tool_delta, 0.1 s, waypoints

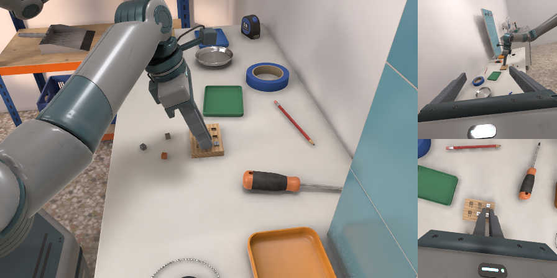R -17 443 531, 34 94 3, 10 0 -100, 9. L -190 211 1028, 56 14 -82, -83 18 -53, 128. Camera 473, -1 64 77, 100 2 0

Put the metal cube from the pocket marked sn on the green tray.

R501500497501500500497 L500500500500500500500
